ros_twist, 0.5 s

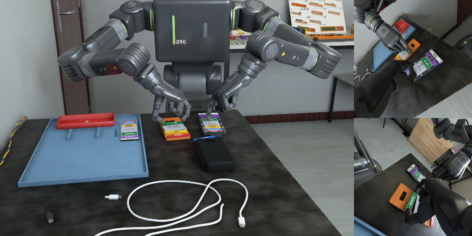R 472 -54 768, 0 -1 -100, -29 96 0, 35, tips 18 15 114, 15 85 114, 7 45 63, -10 43 56, -22 42 51. L 479 120 788, -1 11 -99, -11 99 11, 0, tips 33 -77 94, 28 -109 122, 6 -41 64, -10 -37 59, -22 -37 55. Base. Camera 1502 31 1161, -94 -6 -35, -6 100 -1

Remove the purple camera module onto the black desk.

right_twist: {linear: {x: 0.000, y: 0.000, z: 0.000}, angular: {x: 0.00, y: 0.00, z: 0.00}}
right_gripper: {position: 0.040}
right_thumb: {thumb_x: -0.006, thumb_y: -0.013, thumb_z: 0.004}
right_index: {index_x: 0.001, index_y: 0.000, index_z: 0.004}
right_middle: {middle_x: 0.000, middle_y: -0.002, middle_z: 0.016}
right_ring: {ring_x: 0.001, ring_y: -0.004, ring_z: 0.013}
right_little: {little_x: 0.001, little_y: -0.003, little_z: 0.011}
left_twist: {linear: {x: 0.000, y: 0.000, z: 0.000}, angular: {x: 0.00, y: 0.00, z: 0.00}}
left_gripper: {position: 0.000}
left_thumb: {thumb_x: 0.000, thumb_y: 0.000, thumb_z: 0.000}
left_index: {index_x: 0.000, index_y: 0.000, index_z: 0.000}
left_middle: {middle_x: 0.000, middle_y: 0.000, middle_z: 0.000}
left_ring: {ring_x: 0.000, ring_y: 0.000, ring_z: 0.000}
left_little: {little_x: 0.000, little_y: 0.000, little_z: 0.000}
cmd_vel: {linear: {x: 0.000, y: 0.000}, angular: {z: 0.000}}
